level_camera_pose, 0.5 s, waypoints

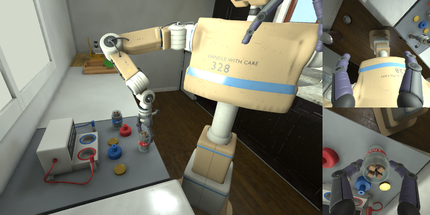R -53 531 636, 0 100 0, 63 0 -78, 60, tips 0 -39 146, 0 38 147. L 282 30 400, 0 100 0, -89 0 45, 126, tips 0 75 146, 0 -74 147. Base. Camera 609, 3 48 87, 100 -6 0
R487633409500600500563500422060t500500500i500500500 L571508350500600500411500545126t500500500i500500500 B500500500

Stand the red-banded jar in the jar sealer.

R487633409501600500563500422040t500521495i500470493
